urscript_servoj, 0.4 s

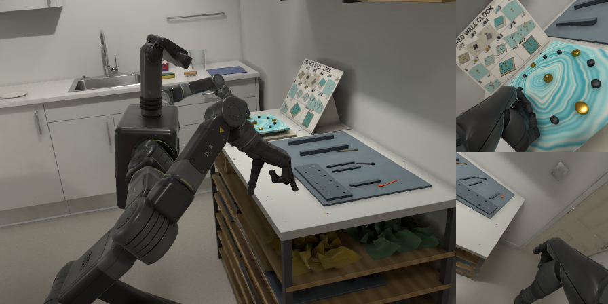R joints 129 91 -82 135 93 -92 44, 339 -337 186, 0 0 -100, 100 0 0, 65, tips 15 -9 124, 15 99 126, 7 44 74, -10 40 66, -21 39 60. L joints 96 97 -87 62 113 -61 -40, 369 727 34, 1 -1 -100, -100 -1 -1, 2, tips 18 -34 106, 18 -57 107, 7 -45 63, -10 -43 56, -22 -42 51. Torso joints 207. Base. Camera 181 -1267 645, 6 93 -36, 99 -9 -7
servoj([2.2593, 1.5809, -1.4265, 2.3527, 1.6177, -1.6102, 0.7760]) # right
rq_move(83) # right
set_thumb([0.015, -0.009, 0.124]) # right
set_index([0.015, 0.099, 0.126]) # right
set_middle([0.007, 0.044, 0.074]) # right
set_ring([-0.010, 0.040, 0.066]) # right
set_little([-0.021, 0.039, 0.060]) # right
servoj([1.6711, 1.6898, -1.5195, 1.0790, 1.9655, -1.0682, -0.6953]) # left
rq_move(250) # left
set_thumb([0.018, -0.034, 0.106]) # left
set_index([0.018, -0.057, 0.107]) # left
set_middle([0.007, -0.045, 0.063]) # left
set_ring([-0.010, -0.043, 0.056]) # left
set_little([-0.022, -0.042, 0.051]) # left
set_torso([0.207])
set_base([0.000, 0.000, 0.0000])

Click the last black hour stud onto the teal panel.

servoj([2.2595, 1.5823, -1.4266, 2.3523, 1.6178, -1.6099, 0.7744]) # right
set_index([0.015, 0.103, 0.125]) # right
set_ring([-0.010, 0.040, 0.065]) # right
servoj([1.6732, 1.6874, -1.5087, 1.0776, 1.9530, -1.0802, -0.6891]) # left
rq_move(255) # left
set_thumb([0.018, -0.042, 0.103]) # left
set_index([0.019, -0.049, 0.104]) # left
set_middle([0.007, -0.045, 0.062]) # left
set_ring([-0.010, -0.044, 0.055]) # left
set_base([0.000, 0.000, 0.0001])
